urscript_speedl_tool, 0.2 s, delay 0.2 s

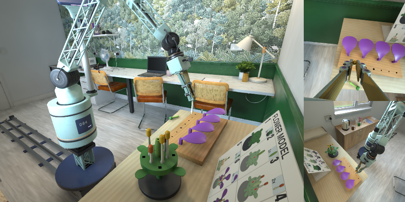R 220 324 864, 34 91 -24, -59 1 -81, 14. Camera 493, -2 37 93, 100 4 0

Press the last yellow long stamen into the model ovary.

speedl(in_tool([0.088, 0.199, -0.071, -0.26, 0.00, 0.58]), a=5)
rq_move(255)
